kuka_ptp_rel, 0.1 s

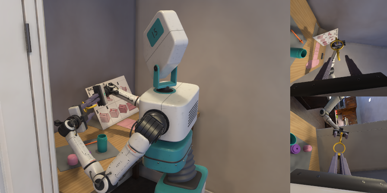R joints 50 29 -17 59 -60 91 -149, 572 -149 282, 2 100 -5, 27 4 96, 9. L joints 30 10 -14 101 -88 68 56, 494 -46 301, 14 -99 0, 27 3 96, 55. Torso joints 367. Base. Camera -332 1264 913, 34 -88 -33, -93 -37 2

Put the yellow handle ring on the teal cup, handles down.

R: GRIP(0.2)
L: PTP_REL {A1 0.16, A2 -0.49, A3 -0.62, A4 -0.12, A5 -0.72, A6 -0.65, A7 0.24}
L: GRIP(14.8)
